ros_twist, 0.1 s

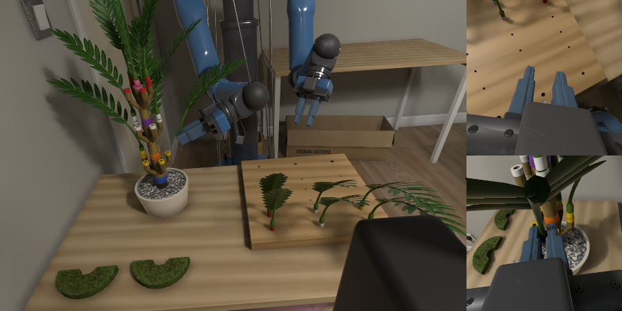R 611 -249 909, 24 -91 -33, -97 -25 -2, 10. L 559 94 895, 49 -40 -77, -64 -77 0, 26. Base. Camera 1266 -165 1264, -84 6 -55, 11 99 -6

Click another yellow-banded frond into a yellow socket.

right_twist: {linear: {x: -0.006, y: -0.068, z: 0.007}, angular: {x: 0.02, y: -0.01, z: -0.33}}
right_gripper: {position: 0.000}
left_twist: {linear: {x: 0.000, y: 0.000, z: 0.000}, angular: {x: 0.00, y: 0.00, z: 0.00}}
left_gripper: {position: 0.026}
cmd_vel: {linear: {x: 0.000, y: 0.000}, angular: {z: 0.00}}
